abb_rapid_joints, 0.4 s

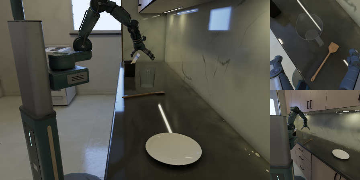R joints -6 37 17 112 36 33 21, 567 -115 230, 48 9 -87, 19 -98 0, 106, tips 0 -80 111, 10 80 112, -10 80 112. Torso joints 772. Camera -451 -981 444, 70 64 -31, 68 -74 0
MoveAbsJ [-6.1,36.7,17.1,112.0,36.1,33.4,20.8], vmax, fine, tool0;
g_MoveTo 105.9;
Set_thumb [0.0,-80.4,110.6];
Set_index [9.7,79.6,112.1];
Set_middle [-9.7,79.6,112.1];
Set_torso [772.0];

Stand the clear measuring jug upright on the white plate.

MoveAbsJ [-13.5,32.7,29.4,100.4,27.6,22.9,46.7], vmax, fine, tool0;
Set_thumb [0.0,-81.1,110.0];
Set_index [9.7,80.4,111.2];
Set_middle [-9.7,80.4,111.2];
